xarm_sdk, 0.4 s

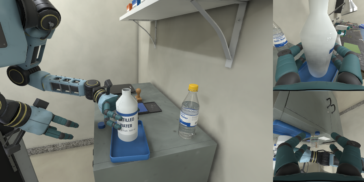R 236 135 101, -3 71 -71, -100 -4 0, 63, tips 19 -40 130, 19 39 131, -19 40 131, -19 -40 131. L 403 260 123, 95 -24 -18, -25 -97 -1, 57, tips 19 36 130, 19 -37 131, -19 -39 131, -19 38 131. Camera 640 -81 387, -47 80 -38, 86 51 0
right.set_servo_cartesian([236.0, 134.9, 101.2, 179.9, 45.1, -87.6])
right.set_gripper_position(479)
right.move_thumb(18.8, -39.8, 130.4)
right.move_index(18.6, 39.4, 130.6)
right.move_middle(-18.6, 39.9, 130.8)
right.move_ring(-18.6, -39.9, 130.8)
left.set_servo_cartesian([403.2, 259.9, 123.3, -178.0, -79.5, -16.2])
left.set_gripper_position(436)
left.move_thumb(18.7, 36.1, 130.3)
left.move_index(18.6, -37.5, 130.9)
left.move_middle(-18.6, -38.8, 131.0)
left.move_ring(-18.6, 37.5, 130.9)

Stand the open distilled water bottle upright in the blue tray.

right.set_servo_cartesian([235.4, 134.7, 101.4, 179.9, 45.0, -87.6])
right.set_gripper_position(483)
right.move_thumb(18.8, -40.0, 130.4)
right.move_index(18.6, 39.7, 130.6)
right.move_middle(-18.6, 40.3, 130.8)
right.move_ring(-18.6, -40.3, 130.8)
left.set_servo_cartesian([403.0, 259.6, 116.5, -179.8, -79.0, -14.5])
left.set_gripper_position(323)
left.move_thumb(18.6, 4.5, 120.5)
left.move_index(18.6, 9.5, 112.0)
left.move_middle(-18.6, 10.0, 112.0)
left.move_ring(-18.6, -10.2, 111.9)
